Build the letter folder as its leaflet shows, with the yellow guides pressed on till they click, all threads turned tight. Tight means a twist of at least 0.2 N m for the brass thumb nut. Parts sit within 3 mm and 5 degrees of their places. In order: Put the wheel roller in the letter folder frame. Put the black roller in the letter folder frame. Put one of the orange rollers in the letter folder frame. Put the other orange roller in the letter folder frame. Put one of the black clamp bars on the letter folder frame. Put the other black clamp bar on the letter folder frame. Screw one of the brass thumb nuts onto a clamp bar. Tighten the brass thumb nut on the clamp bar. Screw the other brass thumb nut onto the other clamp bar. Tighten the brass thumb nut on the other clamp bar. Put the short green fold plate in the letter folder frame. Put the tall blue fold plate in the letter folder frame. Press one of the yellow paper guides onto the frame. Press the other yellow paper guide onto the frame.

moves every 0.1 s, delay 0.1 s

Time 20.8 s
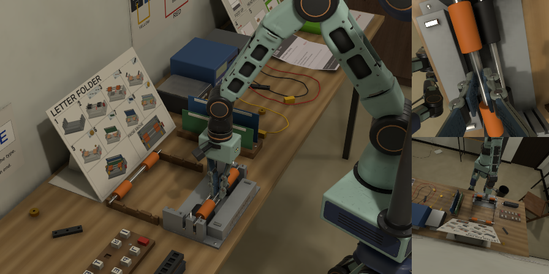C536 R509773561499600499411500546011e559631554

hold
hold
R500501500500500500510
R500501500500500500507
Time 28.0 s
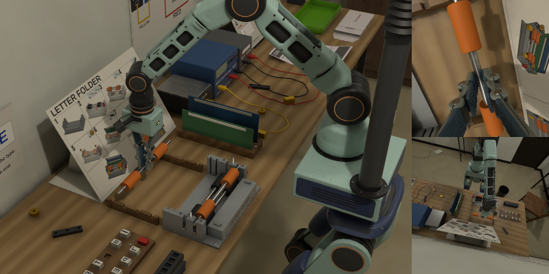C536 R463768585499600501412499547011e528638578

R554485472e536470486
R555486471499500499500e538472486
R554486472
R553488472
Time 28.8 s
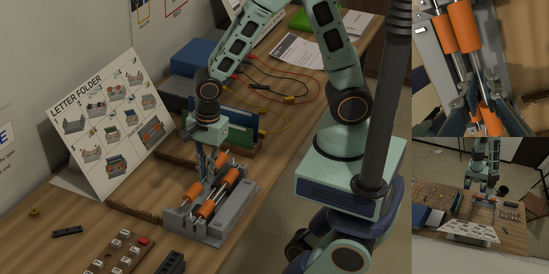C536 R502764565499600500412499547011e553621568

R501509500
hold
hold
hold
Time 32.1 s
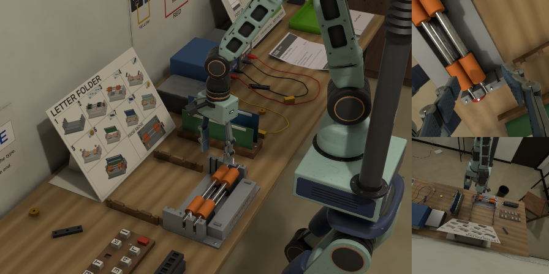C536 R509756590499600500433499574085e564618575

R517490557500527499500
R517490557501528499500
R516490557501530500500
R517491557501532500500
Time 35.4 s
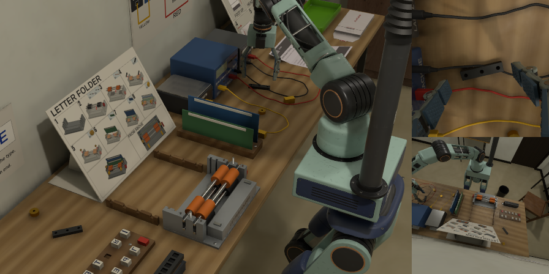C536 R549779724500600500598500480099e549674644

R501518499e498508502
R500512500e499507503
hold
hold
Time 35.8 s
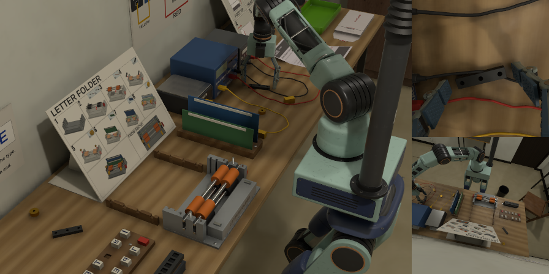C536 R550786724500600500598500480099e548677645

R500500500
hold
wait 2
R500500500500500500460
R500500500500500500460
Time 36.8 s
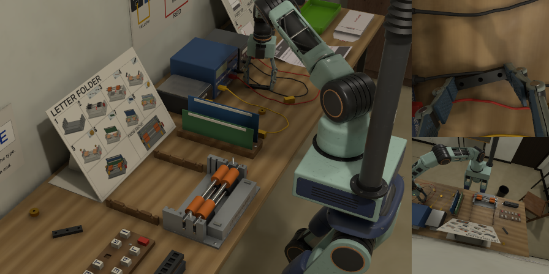C536 R549786724500600501598500480077e548677645

R500500500500500500490
R500500500500500500490
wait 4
R500489500500498500500
R499477497500495500500
R496466486500490500500
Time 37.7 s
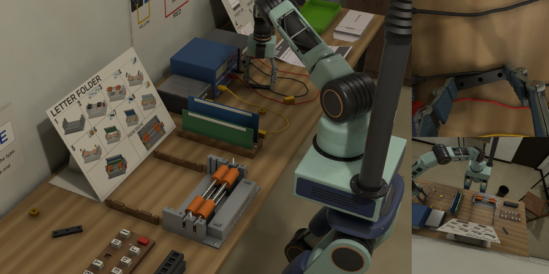C536 R549785724500600501598500481077e548676644

R491463473499484500500
R487467459499482500500
R484475450499482499500
R483480446499481499500
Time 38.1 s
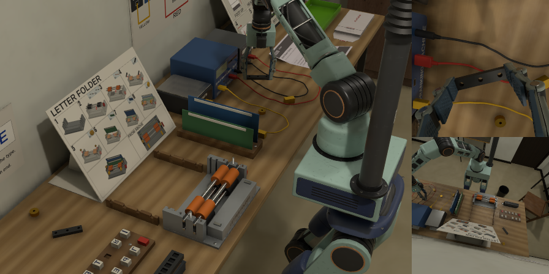C536 R545769710499600501600501505077e546653630

R483481445499480499500
R483482444499478499500
R482482444499476500500e503468459
R482482444499475500500e507470460
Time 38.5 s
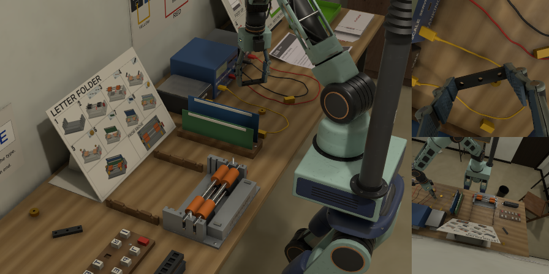C536 R539762689500600501595500532077e546640617

R483481445499475499500
R483482445499474499500
R482483445499474499500
R482485444499473499500
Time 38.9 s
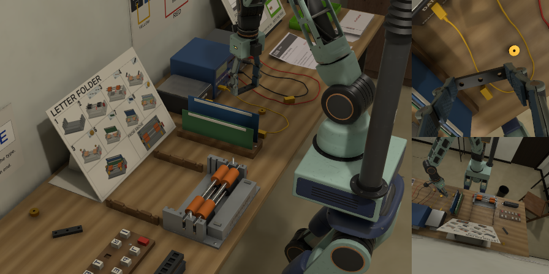C536 R530753662499600501572500569077e554625595

R482488443499472500500
R482493443499471500500
R482498444499471499500
R482501443499472499500
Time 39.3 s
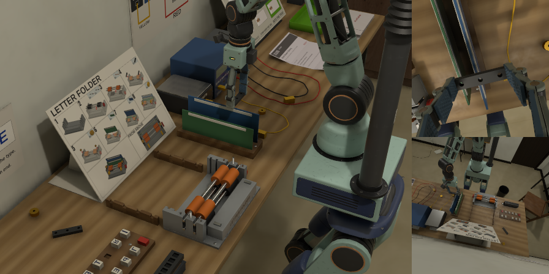C536 R522748637499600501536499593077e563619583

R482503443499473500500
R482504443499473500500
R481505442499473500500
R481505442499473500500
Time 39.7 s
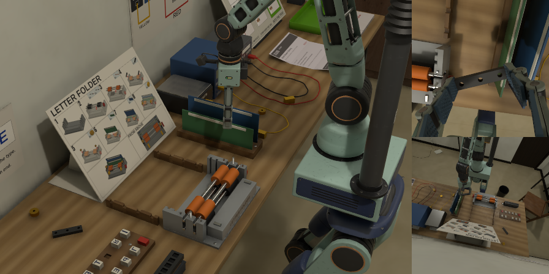C536 R515750611500600501494499600077e566617576

R482505443499474500500
R482506442499474500500
R482506442499476501500
R482505443499477501500
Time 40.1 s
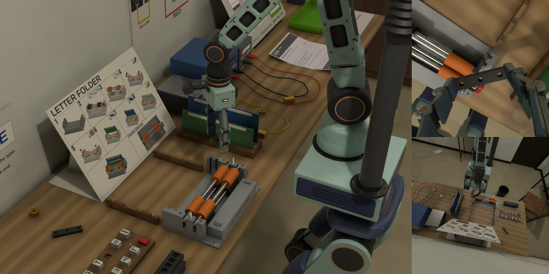C536 R507752586500600501456499590077e564617571

R482505443499478500500
R482505443499479500500
R481505443499480500500
R482505443499483500500e481509482
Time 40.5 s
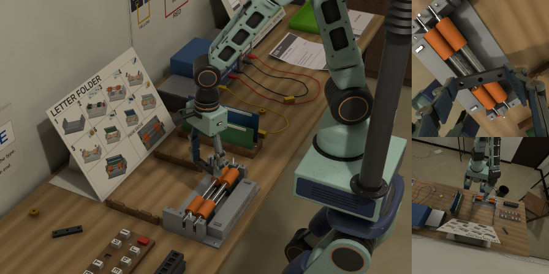C536 R499755561500600501428500570077e556620566

R483506445499486501500e481510480
R486509453499487501500
R489511464499489501500
R493511479499492500500
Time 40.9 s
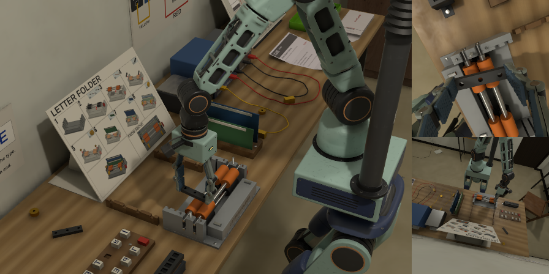C536 R492758539500600501415500552077e548624558

R497510492499495500500
R499506499
R500502500
hold
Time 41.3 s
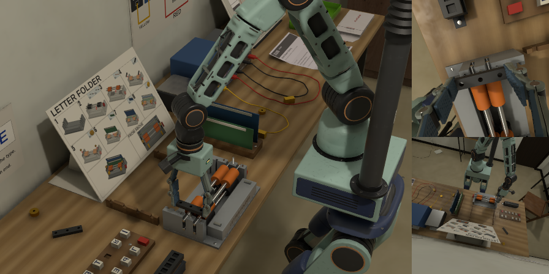C536 R491762535500600500412500547077e545626557

hold
R500505501
R500510501
R500512501
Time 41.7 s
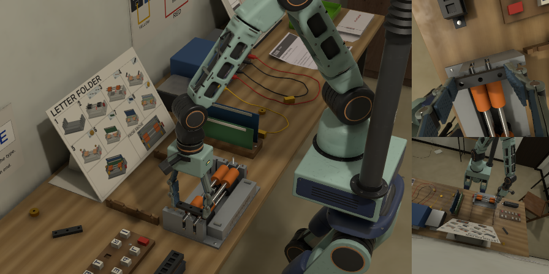C536 R491764535500600500412500547077e544627557

R500512500
R500511500
R499509500
R500505500
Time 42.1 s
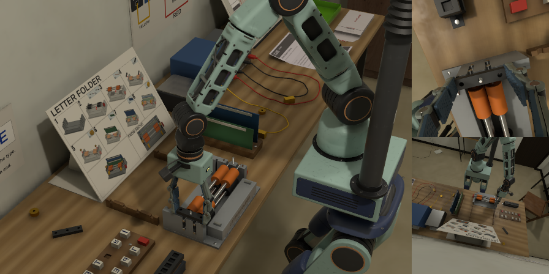C536 R491769535500600500412500547077e540629556

hold
R500501500
hold
R500501500501499500513
hold
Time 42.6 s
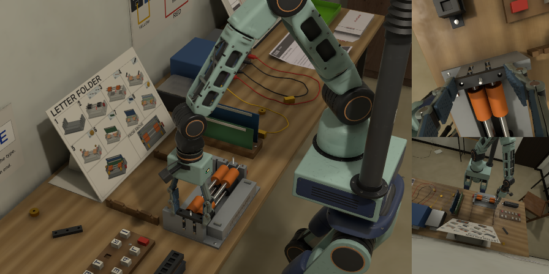C536 R491769535500600500412500547078e540629556

hold
hold
hold
hold
R500488500
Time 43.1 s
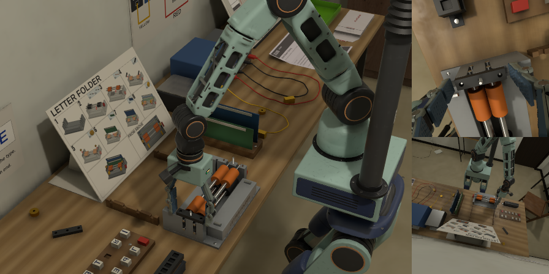C536 R491769535500600500411500546090e540629555

R500477500
R500472500
R500474500
R500484500
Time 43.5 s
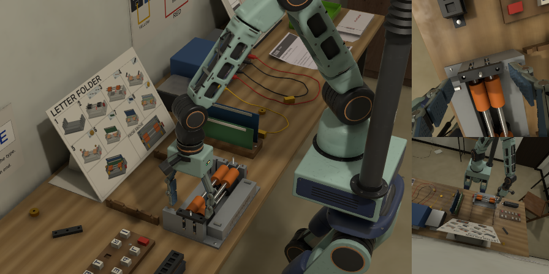C536 R491759535500600500411500546090e547625558

hold
hold
R500500500
hold
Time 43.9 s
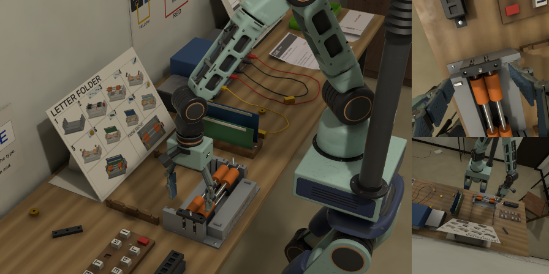C536 R491757535500600500411500546090e548624558

B500501500
B500504500
B500508500
B501511500
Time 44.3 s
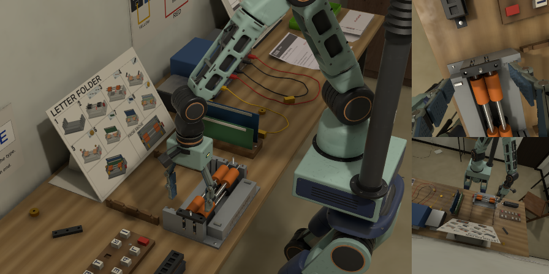C536 R490757534500600500411500546090e547624557

B501515500
B501519500
B502522500
B502525500
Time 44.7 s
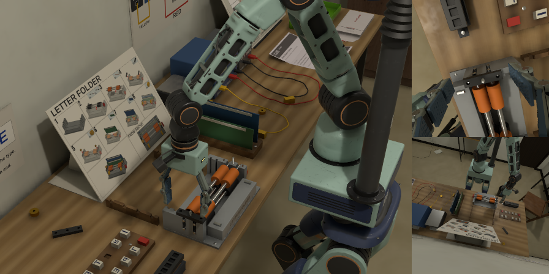C536 R486757528500600500411500546090e543624550

B502528499
B503531499
B503532500
B503534500
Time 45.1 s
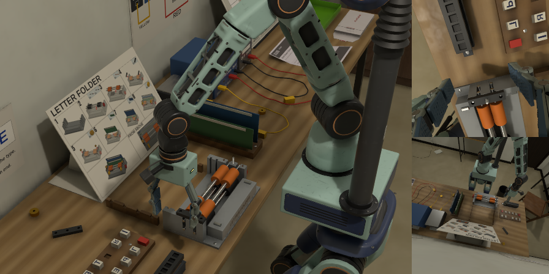C536 R479757517500600500411500547090e536624539

B503536500
B503537500
B503537500
B503538500
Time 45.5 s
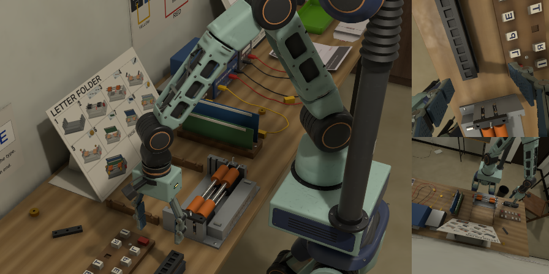C536 R471757504500600500411500547090e527624525

B503538500
B503537500
B503537499
B503535499
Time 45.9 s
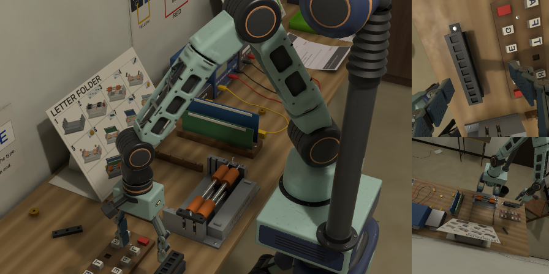C536 R462757490500600500411500547090e518624511

B503533500
B502531500
B502529500
B502526500
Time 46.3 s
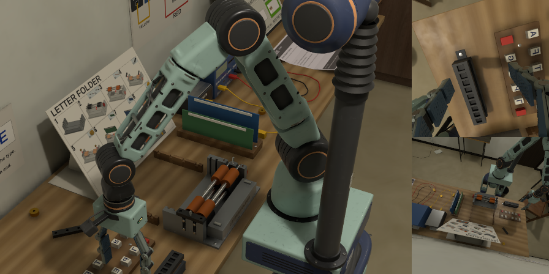C536 R455757479500600500412500547090e513624502

B502524500
B502520500
B502517500
B501513500
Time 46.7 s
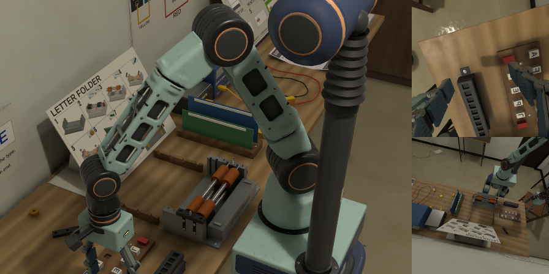C536 R449757469500600501412500547090e506624491

B500509500
B500505500
hold
hold
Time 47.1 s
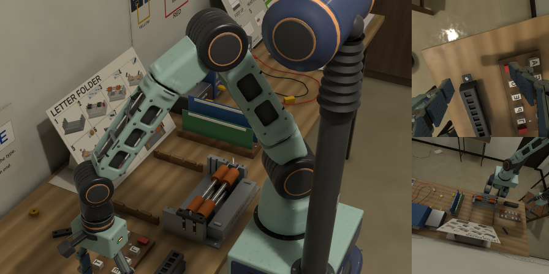C536 R447757466500600500412500547090e504624489

hold
hold
hold
R496502508500504500508
